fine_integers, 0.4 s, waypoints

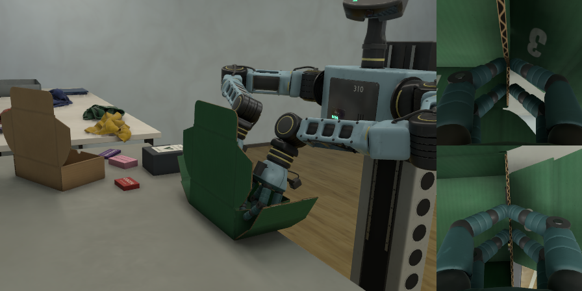R 481 -110 842, 43 2 -90, 5 -100 0, 0, tips 19 -6 128, 19 4 126, -19 8 130, -19 -4 130. L 494 134 832, 47 3 -88, -7 100 -1, 0, tips 19 7 129, 19 -9 131, -19 -10 131, -19 7 130. Base. Camera 914 884 1210, -39 -89 -24, -92 40 2
48090,-10973,84241,-30538,-701,-6869,0,1850,-607,12824,1857,362,12637,-1857,815,13036,-1857,-443,12992,49430,13411,83207,-1012,26484,161,47,1877,727,12927,1857,-940,13100,-1857,-993,13059,-1857,681,12990,0,0,0

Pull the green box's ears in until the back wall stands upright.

48095,-10979,83872,-30576,-683,-6792,0,1850,1183,11892,1857,-2138,11137,-1857,-2282,10940,-1857,2550,10894,48989,13428,84214,-970,26537,273,1736,1876,1640,13017,1857,-1684,13085,-1857,-1725,13044,-1857,1678,13081,-32,-13,-1
